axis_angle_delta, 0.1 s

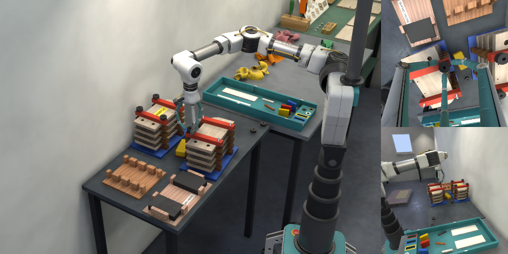R 610 18 196, 0 0 -100, 43 -90 0, 40, tips 0 -26 199, 23 13 199, -23 13 199. Base. Camera 227 1748 1437, 18 -80 -57, -98 -22 0

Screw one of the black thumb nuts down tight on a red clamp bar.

position: 0.0 0.0 0.0; rotation: 0.00 0.00 1.00 37.0; gripper: 4.1; thumb: 0.0 0.1 0.0; index: 0.0 0.0 0.0; middle: 0.1 0.0 0.0
base: 0.0 0.0 0.0
